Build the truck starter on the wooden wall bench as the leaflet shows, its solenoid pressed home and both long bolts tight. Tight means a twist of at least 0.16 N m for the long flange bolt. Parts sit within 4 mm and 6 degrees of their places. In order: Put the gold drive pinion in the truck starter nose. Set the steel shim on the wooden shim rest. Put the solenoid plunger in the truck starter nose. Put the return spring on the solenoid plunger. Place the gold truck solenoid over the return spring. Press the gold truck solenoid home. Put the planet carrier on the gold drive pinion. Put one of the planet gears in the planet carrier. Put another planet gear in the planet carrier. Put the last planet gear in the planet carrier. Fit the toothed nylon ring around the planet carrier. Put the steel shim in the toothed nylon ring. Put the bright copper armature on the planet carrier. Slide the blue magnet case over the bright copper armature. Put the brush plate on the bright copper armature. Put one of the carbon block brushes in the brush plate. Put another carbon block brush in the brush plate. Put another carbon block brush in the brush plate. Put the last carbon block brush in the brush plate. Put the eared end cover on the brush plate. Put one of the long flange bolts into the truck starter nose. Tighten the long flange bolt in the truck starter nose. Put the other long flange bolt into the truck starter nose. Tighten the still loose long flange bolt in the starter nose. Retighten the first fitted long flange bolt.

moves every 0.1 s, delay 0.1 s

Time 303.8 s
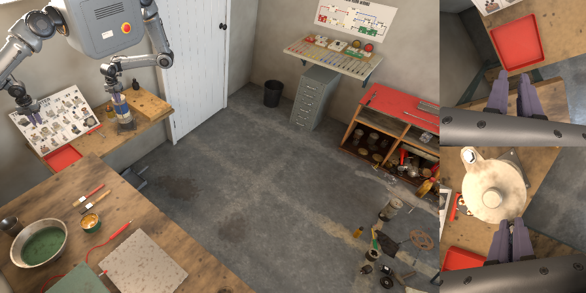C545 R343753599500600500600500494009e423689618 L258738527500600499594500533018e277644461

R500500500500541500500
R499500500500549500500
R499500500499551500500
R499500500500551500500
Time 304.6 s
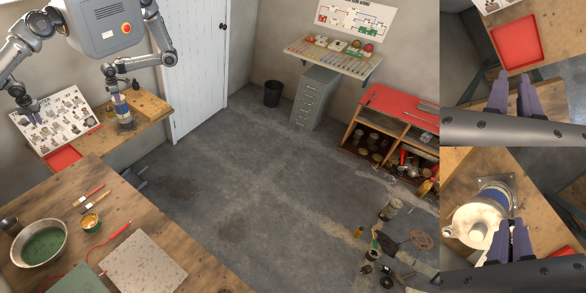C545 R343753599500600500522500402009e429687620 L258738527500600499594500533018e277644461

R498500501500551501500
R498500502500551500500
R498500502500551500500
R498500502501551500500
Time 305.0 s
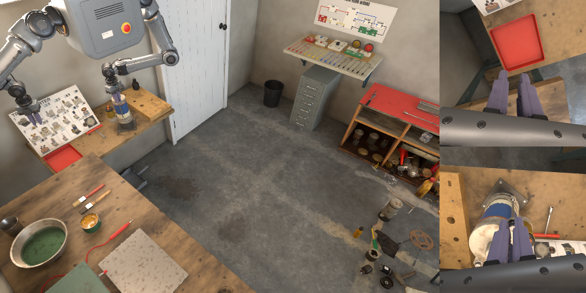C545 R343753599501600499439500421009e430687622 L258738527500600499594500533018e277644461

R499500502501550500500
R499500503501550501500
R499500503501550500500
R499500503500551500500
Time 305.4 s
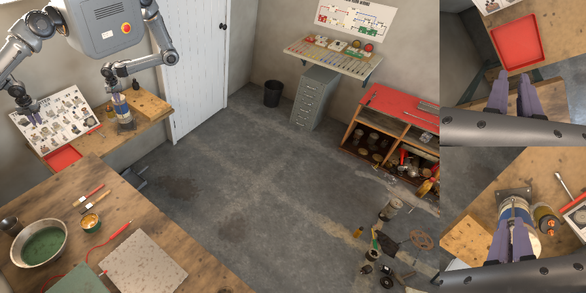C545 R343753599500600500401500486009e428687623 L258738527500600499594500533018e277644461

R499500503501551500500
R500500503501551500500
R500500503501551500500
R500500503501551500500
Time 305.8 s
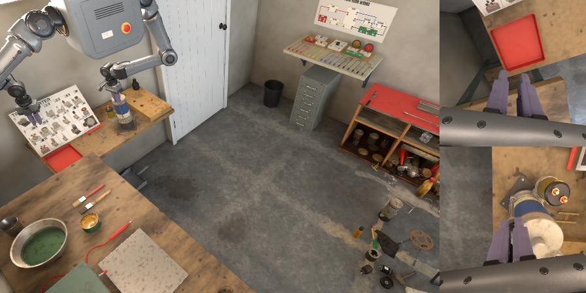C545 R343753599500600500420500560009e425688623 L258738527500600499594500533018e277644461

R500500503500551500500
R501499502500550500500
R501499502501550499500e490503503
R501499502500551499500
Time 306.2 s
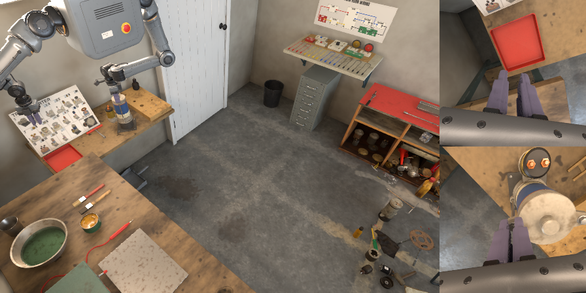C545 R343753599499600500485500599009e421689622 L258738527500600499594500533018e277644461

R501499502500547499500
R501499501500529499500
R501499501500510500500
hold
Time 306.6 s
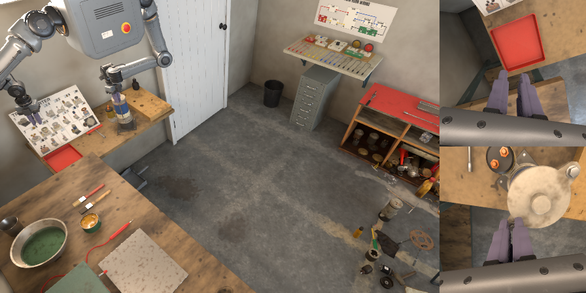C545 R343753599500600500539500592009e418690621 L258738527500600499594500533018e277644461

hold
R501499501500499499510
R501499501500499499509
hold
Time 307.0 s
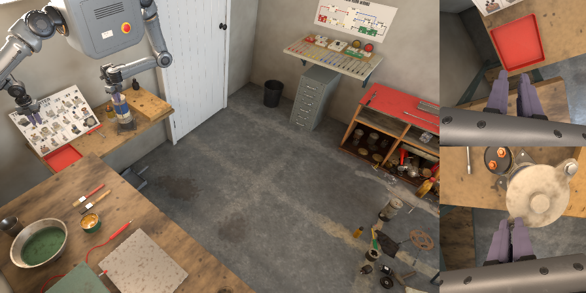C545 R343753599500600500540500592009e418690621 L258738527500600499594500533018e277644461

hold
hold
hold
R500501500500496500500
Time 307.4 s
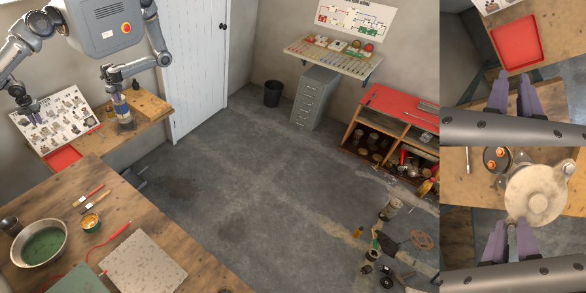C545 R343753599500600500540500592018e418690622 L258738527500600499594500533018e277644461

R500501500500477500500
R500500499500457500500
R500500500500449500500
R500500500500448501500
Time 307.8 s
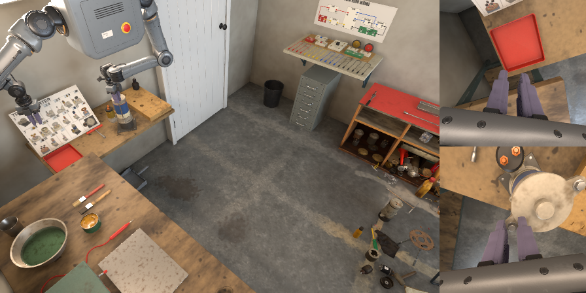C545 R343753599500600500507500600018e420689623 L258738527500600499594500533018e277644461

R500500500500448501500
R500499500500448500500
R500499500500448500500
R500500500500448500500
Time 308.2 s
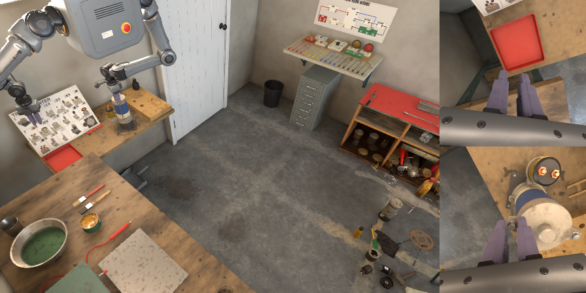C545 R343753599500600500433500574018e425688624 L258738527500600499594500533018e277644461

R500500500499447500500
R500500500499447500500
R500500499500448500500
R500500500500448500500
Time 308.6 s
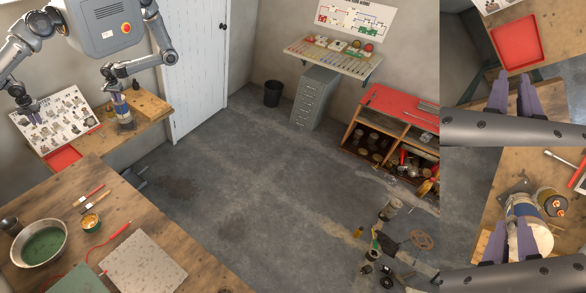C545 R343753599500600500400500492018e429687624 L258738527500600499594500533018e277644461

R500500500500448500500
R500500499500448500500
R500500500500448500500
R500499500500448500500
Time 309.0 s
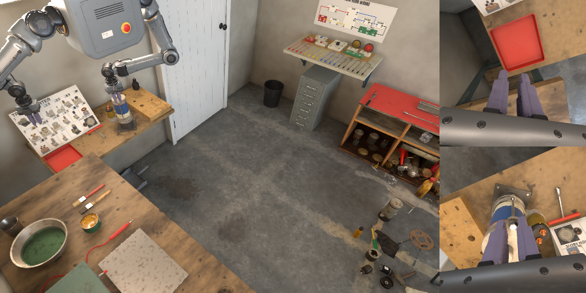C545 R343753599500600500436500423018e430687623 L258738527500600499594500533018e277644461

R500500500500448500500
R500500500500448500500
R500500500500447499500
R500500500500447499500
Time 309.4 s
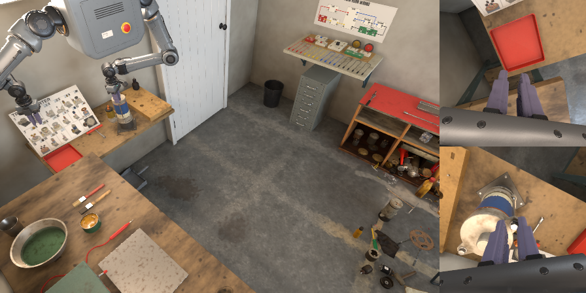C545 R343753599499600500501500400018e429687622 L258738527500600499594500533018e277644461

R500500500500448500500
R500500500500448500500
R500500500500448500500
R500500499500448499500
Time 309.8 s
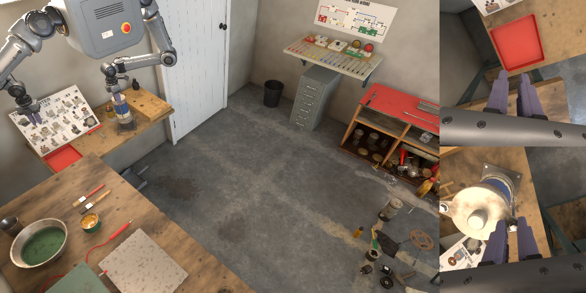C545 R343753599500600500580501440018e426688620 L258738527500600499594500533018e277644461

R500500500500448499500e487504491
R499500500500451500500
R500500500500470500500
R500500500500490500500
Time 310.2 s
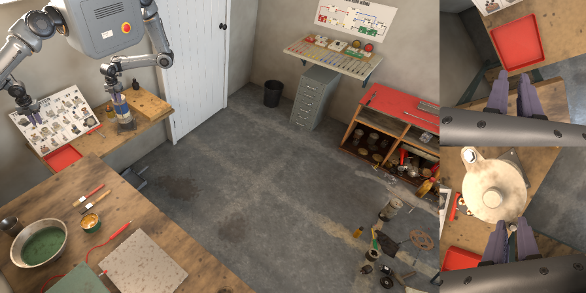C545 R343753599500600500600500503018e422689618 L258738527500600499594500533018e277644461

hold
hold
R501500500500501499482
hold
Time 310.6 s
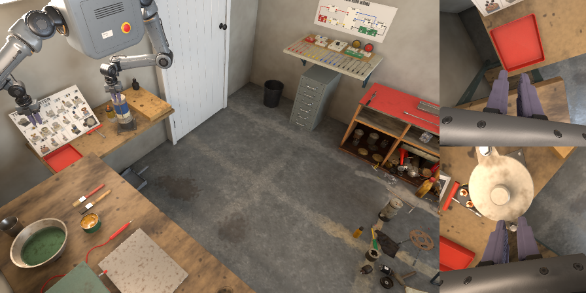C545 R343753599500600500599500512018e422689617 L258738527500600499594500533018e277644461

hold
hold
hold
hold
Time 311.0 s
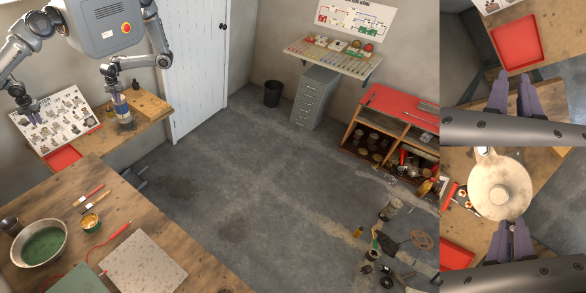C545 R343753599500600500599500512009e422689617 L258738527500600499594500533018e277644461

R500500500500504501500
R500500500500523501500
R500500500500543500500
R500500500500552500500
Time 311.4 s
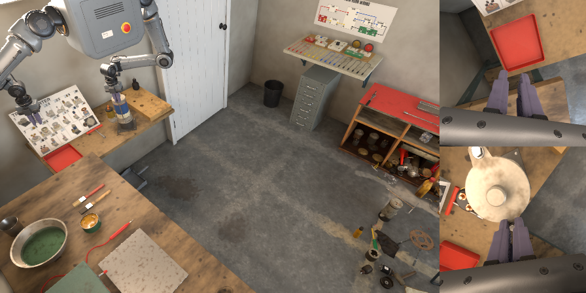C545 R343753599500600500599500488009e424688619 L258738527500600499594500533018e277644461

R499500500500554500500
R499500500499555500500
R499500501499554500500
R499500501500554500500
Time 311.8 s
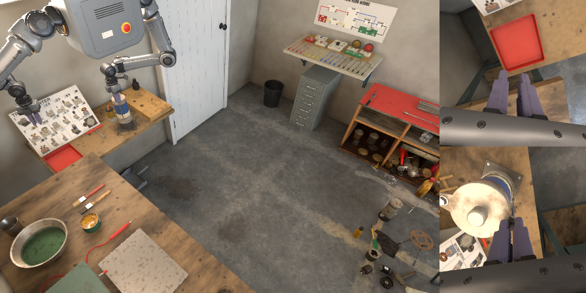C545 R343753599500600500566500425009e427688619 L258738527500600499594500533018e277644461

R499500501500554500500
R498500501500554500500
R498500501501554500500
R498500502501554500500
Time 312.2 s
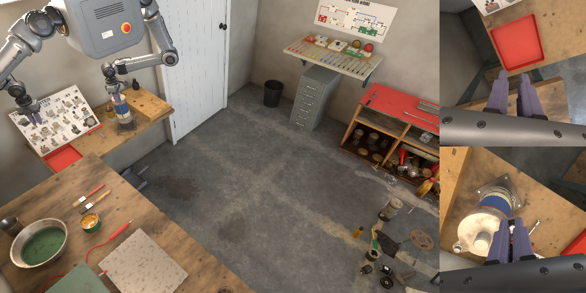C545 R343753599500600500489500401009e430687621 L258738527500600499594500533018e277644461

R498500502500554501500
R499500502500554501500
R499500502501555500500
R499500502501554500500
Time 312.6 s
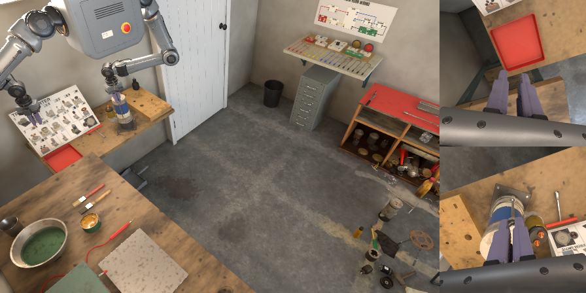C545 R343753599500600499419500441009e430687622 L258738527500600499594500533018e277644461

R499500503501554500500
R499500503500554500500
R499500503500554500500
R500500503501554500500
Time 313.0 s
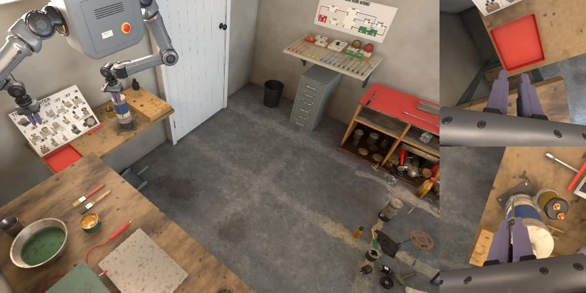C545 R343753599500600499405500530009e427687623 L258738527500600499594500533018e277644461

R500500503501555500500
R500500503501554499500e491502503
R500500502500554499500
R500500502500554500500
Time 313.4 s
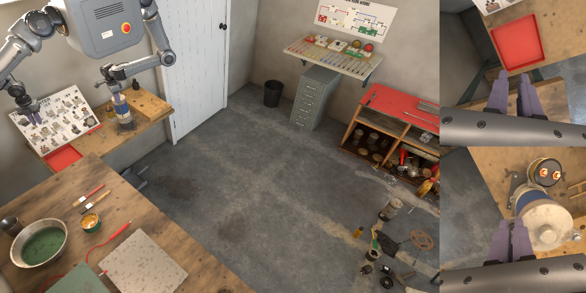C545 R343753599500600499458500591009e423688622 L258738527500600499594500533018e277644461

R501499502501554500500
R501499502501555500500
R501499501500551499500e489502502
R501499501500531499500
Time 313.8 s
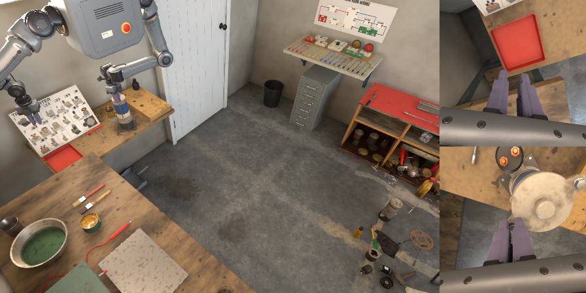C545 R343753599499600500529500596009e419689622 L258738527500600499594500533018e277644461

R501499501500510500500
hold
hold
R501499501500499500510
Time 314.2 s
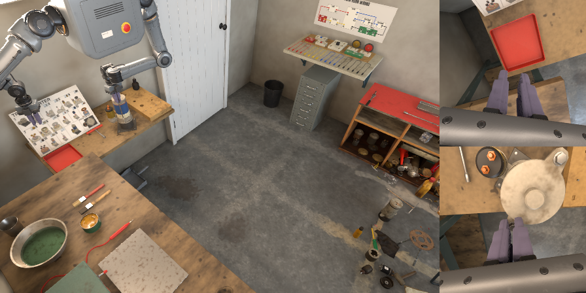C545 R343753599500600500555500583009e418689621 L258738527500600499594500533018e277644461

R501499501500499500509
hold
hold
hold
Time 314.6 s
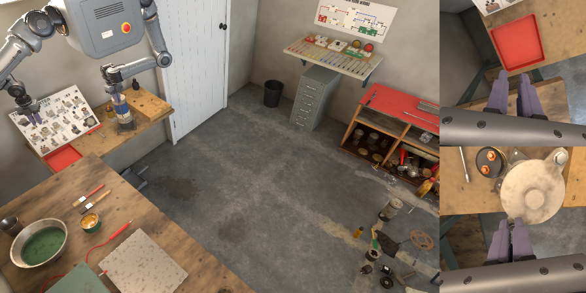C545 R343753599499600500555501583013e418689621 L258738527500600499594500533018e277644461

hold
R499501499500495500500
R500501500500477500500
R500500500500458499500
